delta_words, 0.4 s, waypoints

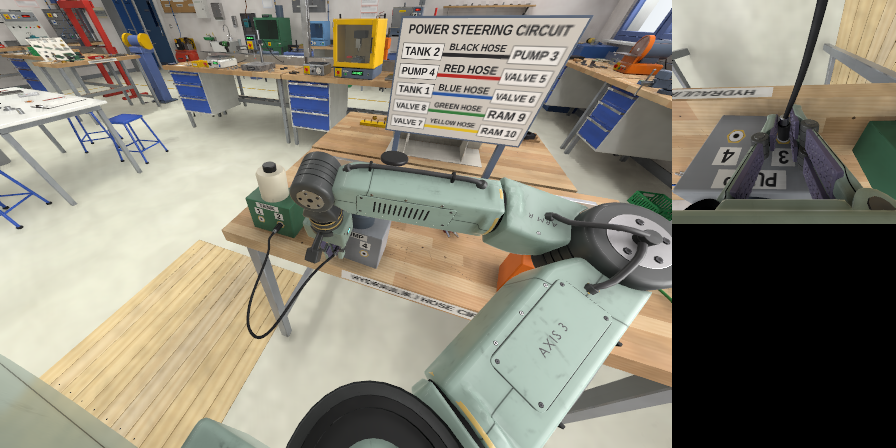R 0 419 361, 12 96 27, -92 0 39, 15. Base. Head 22 42. Camera 472, 0 67 74, 100 0 0

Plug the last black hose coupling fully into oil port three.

R down 1 near 1 tipaway 0 open 18 B500500500
